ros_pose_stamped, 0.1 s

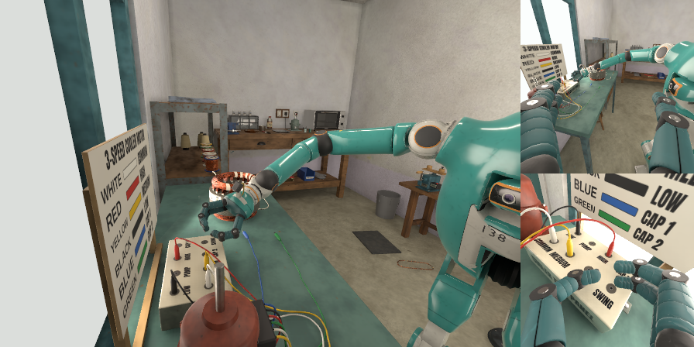R 659 -498 93, 93 12 -36, 24 -92 30, 16, tips 0 -17 129, 12 16 130, -12 16 130. L 460 123 307, -16 -99 -7, -99 16 -3, 126, tips 0 75 145, 12 -74 147, -12 -74 147. Camera 885 -20 405, -61 -74 -29, -78 63 3
right_pose: {position: {x: 0.6593, y: -0.4983, z: 0.0933}, orientation: {x: 0.802, y: 0.188, z: 0.564, w: 0.055}}
right_gripper: {position: 0.0159}
right_thumb: {thumb_x: 0.0000, thumb_y: -0.0168, thumb_z: 0.1294}
right_index: {index_x: 0.0115, index_y: 0.0163, index_z: 0.1303}
right_middle: {middle_x: -0.0115, middle_y: 0.0160, middle_z: 0.1304}
left_pose: {position: {x: 0.4599, y: 0.1229, z: 0.3070}, orientation: {x: 0.466, y: -0.563, z: 0.451, w: 0.512}}
left_gripper: {position: 0.1261}
left_thumb: {thumb_x: 0.0000, thumb_y: 0.0752, thumb_z: 0.1454}
left_index: {index_x: 0.0115, index_y: -0.0741, index_z: 0.1465}
left_middle: {middle_x: -0.0115, middle_y: -0.0741, middle_z: 0.1465}

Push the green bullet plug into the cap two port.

right_pose: {position: {x: 0.6314, y: -0.4949, z: 0.0978}, orientation: {x: 0.823, y: 0.270, z: 0.491, w: 0.096}}
right_gripper: {position: 0.0162}
right_index: {index_x: 0.0115, index_y: 0.0168, index_z: 0.1309}
right_middle: {middle_x: -0.0115, middle_y: 0.0161, middle_z: 0.1304}
left_pose: {position: {x: 0.4600, y: 0.1228, z: 0.3068}, orientation: {x: 0.467, y: -0.563, z: 0.451, w: 0.512}}
